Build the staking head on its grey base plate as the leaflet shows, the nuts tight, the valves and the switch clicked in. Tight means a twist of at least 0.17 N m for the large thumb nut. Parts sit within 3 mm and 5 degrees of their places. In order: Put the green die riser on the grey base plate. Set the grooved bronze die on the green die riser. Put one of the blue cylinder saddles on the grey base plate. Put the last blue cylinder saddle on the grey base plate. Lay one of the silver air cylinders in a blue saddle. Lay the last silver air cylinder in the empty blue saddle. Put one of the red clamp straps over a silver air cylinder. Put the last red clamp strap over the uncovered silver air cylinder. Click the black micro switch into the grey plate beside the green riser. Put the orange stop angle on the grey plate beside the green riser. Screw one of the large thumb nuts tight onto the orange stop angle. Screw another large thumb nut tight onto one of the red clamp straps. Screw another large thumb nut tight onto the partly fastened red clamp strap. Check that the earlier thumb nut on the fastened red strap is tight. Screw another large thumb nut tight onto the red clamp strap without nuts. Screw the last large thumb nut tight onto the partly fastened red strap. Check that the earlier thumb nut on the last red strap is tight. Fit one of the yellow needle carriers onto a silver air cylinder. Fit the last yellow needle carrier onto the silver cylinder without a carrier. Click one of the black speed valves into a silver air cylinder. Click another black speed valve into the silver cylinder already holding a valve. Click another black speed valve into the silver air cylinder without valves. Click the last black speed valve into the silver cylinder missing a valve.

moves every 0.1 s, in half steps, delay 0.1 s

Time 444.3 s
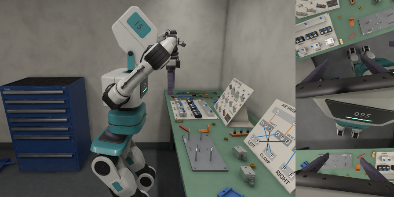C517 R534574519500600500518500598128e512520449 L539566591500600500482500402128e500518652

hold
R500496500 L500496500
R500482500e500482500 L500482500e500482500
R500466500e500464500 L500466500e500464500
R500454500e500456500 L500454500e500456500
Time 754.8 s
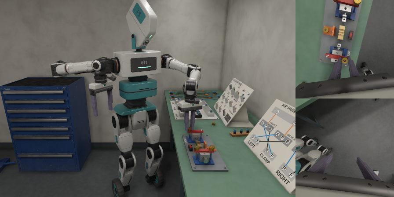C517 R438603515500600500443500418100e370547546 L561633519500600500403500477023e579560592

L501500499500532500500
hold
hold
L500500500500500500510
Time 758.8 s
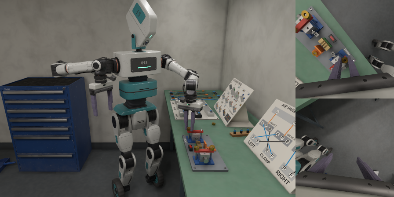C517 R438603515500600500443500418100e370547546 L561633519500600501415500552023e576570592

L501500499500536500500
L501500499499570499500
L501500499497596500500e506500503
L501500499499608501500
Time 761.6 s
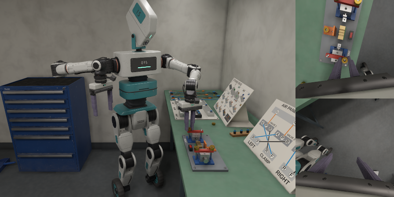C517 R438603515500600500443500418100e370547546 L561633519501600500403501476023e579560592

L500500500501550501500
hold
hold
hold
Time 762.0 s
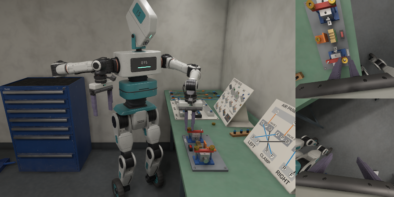C517 R438603515500600500443500418100e370547546 L561633519500600501400500507023e579559591

L500500500500500500510
L500500500500500500508
hold
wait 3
L500500500500480500500
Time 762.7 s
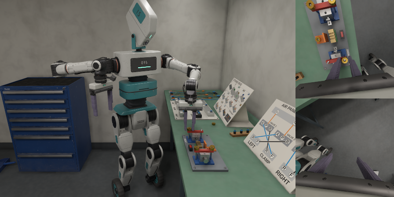C517 R438603515500600500443500418100e370547546 L561633519500600501400500507031e579559591

L500500500500446500500e500510503
L500500500500418500500
L500500500500400500500
L500500500500390500500
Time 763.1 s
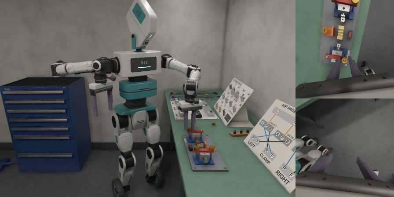C517 R438603515500600500443500418100e370547546 L561633519500600501408500461031e578561591

L500500500500386500500
L500500500500386500500
L500500500500388500500
L500500500500388500500
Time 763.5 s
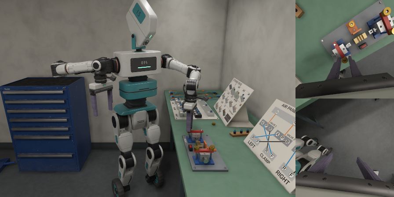C517 R438603515500600500443500418100e370547546 L561633519500600500469500405031e579562592

L500500500500388500500
L500500500500388500500
L500500500500386500500
L500500500500386500500
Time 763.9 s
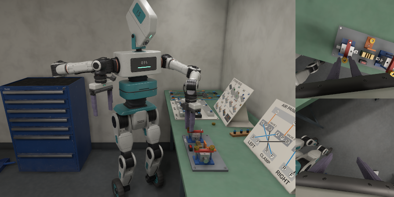C517 R438603515500600500443500418100e370547546 L561633519500600500551500414031e579563592

L499500499500388500500
L499500499500388500500
L500500500500388500500e497514500
L500500500500388500500
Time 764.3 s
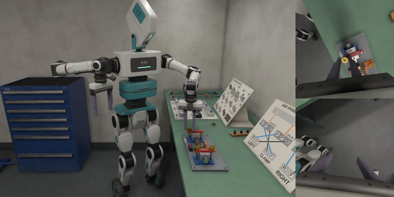C517 R438603515500600500443500418100e370547546 L561633519500600500599500483031e579564592

L500500500500386500500
L500500500500386500500
L500502500500388500500
L500500500500388500500
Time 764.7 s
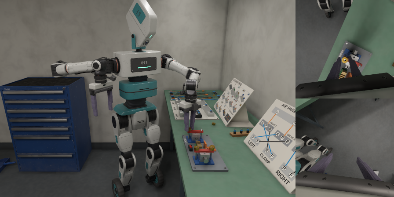C517 R438603515500600500443500418100e370547546 L561633519500600499577501563031e578566593

L500500500501386499500
L500500500500386500500
L500500500500388500500
L503500500500388500500
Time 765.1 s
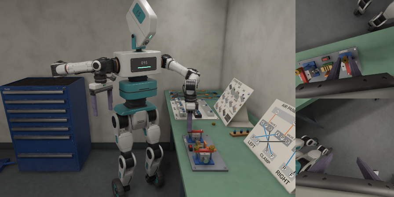C517 R438603515500600500443500418100e370547546 L560633519500600499502501600031e577568592

L500500500500388500500
L501500501500394500500
L500500500500404500500
L500500500500432500483
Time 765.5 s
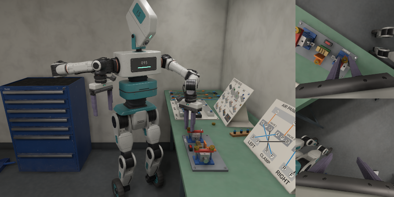C517 R438603515500600500443500418100e370547546 L561633519501600500429501570031e577570593

L499500501501468501500
hold
hold
hold
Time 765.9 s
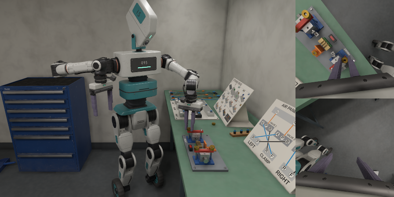C517 R438603515500600500443500418100e370547546 L561633519500600500415500552023e576570592

hold
L501500499499520499500
L501500499499554499500
L501500499500584500500
L501500499500602500500
